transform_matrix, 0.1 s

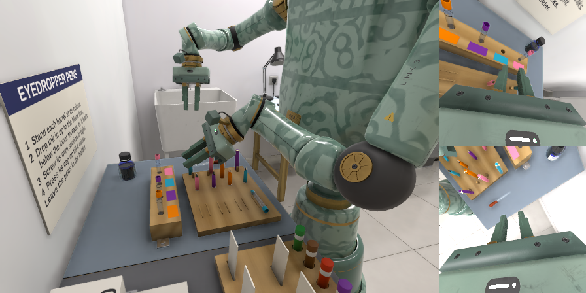R 352 -270 183, 9 24 -97, 94 -35 0, 24. L 393 -66 96, 77 -26 -59, -1 -92 39, 21. Base. Camera 451 496 367, -23 -89 -39, -97 25 0
right matrix: 0.333 0.938 0.093 0.352 0.907 -0.346 0.240 -0.270 0.257 0.004 -0.966 0.183; gripper: 0.024
left matrix: 0.641 -0.009 0.768 0.393 0.292 -0.922 -0.255 -0.066 0.710 0.388 -0.588 0.096; gripper: 0.021
base: 0.000 0.000 0.000

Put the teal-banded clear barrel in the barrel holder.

right matrix: 0.334 0.938 0.095 0.352 0.907 -0.347 0.238 -0.270 0.257 0.007 -0.966 0.183
left matrix: 0.727 0.219 0.651 0.362 0.514 -0.802 -0.305 -0.036 0.455 0.556 -0.695 0.093
